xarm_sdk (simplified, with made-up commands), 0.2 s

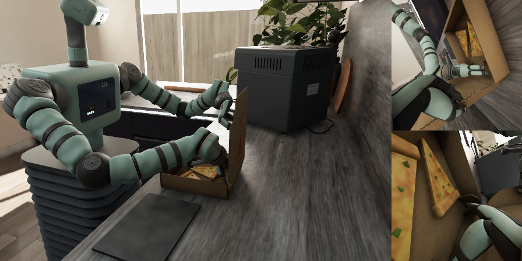R 586 -3 4, 38 2 -93, 2 100 3, 81, tips 8 -24 96, 23 119 84, 8 111 99. L 580 112 147, 85 -27 -45, 34 93 9, 0, tips 14 -33 103, 18 -44 104, 3 -45 103. Base. Camera 763 -748 456, -35 87 -34, 93 37 -1
right.set_servo_cartesian([586.3, -3.5, 3.9, 178.4, 22.0, 178.2])
right.set_gripper_position(850)
right.move_thumb(7.6, -24.1, 96.4)
right.move_index(23.5, 118.7, 83.9)
right.move_middle(7.7, 110.8, 99.4)
left.set_servo_cartesian([580.3, 112.1, 146.5, 169.3, 62.5, 150.2])
left.set_gripper_position(0)
left.move_thumb(13.8, -33.5, 103.4)
left.move_index(17.8, -44.4, 103.7)
left.move_middle(3.2, -45.5, 103.1)
base.move(0.0, 0.0, 0.0)

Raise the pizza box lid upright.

right.set_servo_cartesian([590.0, -4.2, 0.5, 178.4, 22.0, 178.0])
right.move_thumb(6.7, -26.2, 95.4)
right.move_index(23.5, 118.9, 83.9)
right.move_middle(-3.5, 107.8, 99.0)
left.set_servo_cartesian([593.2, 111.1, 140.6, 171.5, 62.4, 152.0])
left.move_thumb(14.5, -48.4, 96.8)
left.move_index(16.5, -38.5, 100.7)
left.move_middle(3.5, -42.6, 102.0)
base.move(-0.1, -0.1, 0.0)
